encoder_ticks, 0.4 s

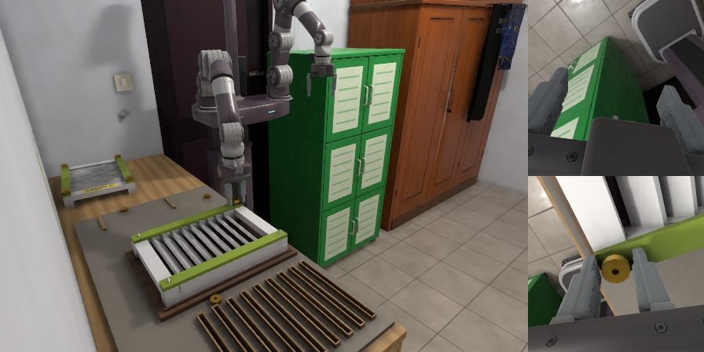R joints 21 55 22 62 0 41 170, 527 -364 98, 0 0 -100, -18 -98 0, 34. L joints 5 4 -6 133 0 49 -50, 328 210 354, 0 0 -100, -71 -70 0, 94. Torso joints 847. Base. Camera 1368 -841 592, -75 53 -39, 58 81 -2
2282,2675,2294,2753,2049,2517,3980,34,2102,2092,1979,3561,2051,2608,1477,94,847,0,0,2048

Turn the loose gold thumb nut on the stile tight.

2282,2670,2297,2757,2053,2513,3551,34,2102,2091,1979,3562,2051,2608,1477,94,847,0,0,2048
